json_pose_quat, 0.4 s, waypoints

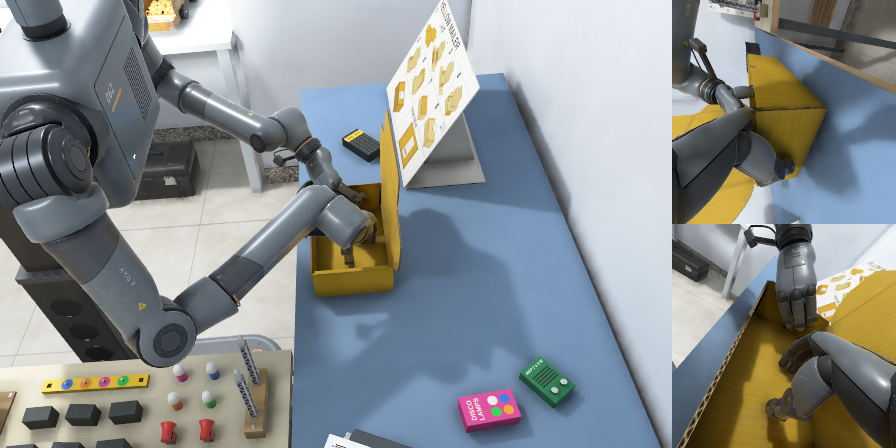R 465 -1 19, 1 0 -100, 27 96 0, 50, tips 17 13 124, 27 79 124, 6 80 124, -16 80 121. L 473 133 35, 72 1 -69, -2 100 -1, 7, tips 17 -36 123, 25 -60 124, 6 -59 123, -14 -59 121. Base. Camera 458 -790 932, -2 69 -72, 100 -5 -8
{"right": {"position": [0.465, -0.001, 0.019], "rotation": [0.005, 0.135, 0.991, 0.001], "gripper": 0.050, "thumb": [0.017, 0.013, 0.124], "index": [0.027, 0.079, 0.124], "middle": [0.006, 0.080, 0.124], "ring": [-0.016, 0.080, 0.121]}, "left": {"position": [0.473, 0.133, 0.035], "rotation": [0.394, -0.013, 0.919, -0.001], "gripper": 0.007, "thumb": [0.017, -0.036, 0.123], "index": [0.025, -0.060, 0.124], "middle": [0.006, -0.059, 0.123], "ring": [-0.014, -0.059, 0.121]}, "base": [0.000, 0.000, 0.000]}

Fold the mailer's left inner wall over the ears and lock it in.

{"right": {"position": [0.464, -0.003, 0.014], "rotation": [0.004, 0.135, 0.991, 0.005], "gripper": 0.049, "thumb": [0.018, 0.014, 0.124], "index": [0.027, 0.080, 0.125]}, "left": {"position": [0.473, 0.133, 0.041], "rotation": [0.391, -0.012, 0.920, 0.000], "gripper": 0.000, "thumb": [0.023, -0.066, 0.108], "index": [0.024, -0.044, 0.118], "middle": [0.006, -0.048, 0.118], "ring": [-0.014, -0.054, 0.120]}}
